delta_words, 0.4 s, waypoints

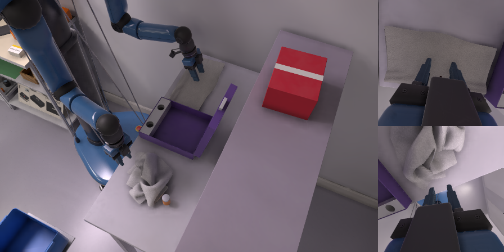R -259 1109 560, 7 100 -5, -64 0 -77, 30. L 38 1139 1018, 31 94 -15, -43 0 -90, 48. Base. Camera 1195, -1 84 54, 100 1 0

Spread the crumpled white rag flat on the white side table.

R right 0 L left 2 down 35 near 3 tipaway 0 B500500500
